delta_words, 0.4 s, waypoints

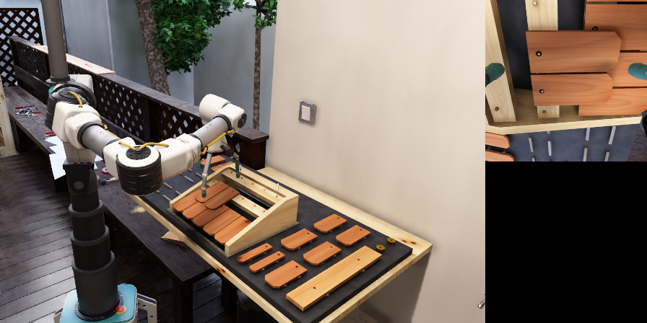R -82 602 1266, -2 95 32, -98 5 -21, 160, tips 0 -86 199, 75 44 200, -75 43 199. Base. Camera 764, 1 39 92, 100 -3 0

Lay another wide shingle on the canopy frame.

R up 34 away 103 tipaway 0 close 1t500500500i499499500m500500500 B500500499
